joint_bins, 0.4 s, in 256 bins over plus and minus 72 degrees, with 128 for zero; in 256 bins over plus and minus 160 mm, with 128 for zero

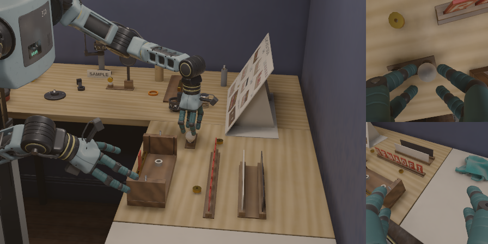R joints -19 28 30 124 72 -71 51, 451 -322 227, 67 47 -57, 57 -82 0, 112, tips 19 -66 131, 19 66 131, -19 66 131, -19 -66 131. L joints 44 33 -51 76 52 -89 110, 527 234 71, 0 0 -100, -17 -99 0, 28, tips 19 22 131, 19 -22 131, -19 -22 131, -19 22 131. Torso joints 788. Base. Camera 795 -1378 895, -16 88 -44, 98 19 1

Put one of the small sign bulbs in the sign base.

128 128 128 128 128 128 128 255 128 128 128 128 128 128 128 128 128 128 128 128 126 126 127 123 126 132 126 48 128 123 128 128 132 128 128 133 128 128 123 128 128 128 128 128
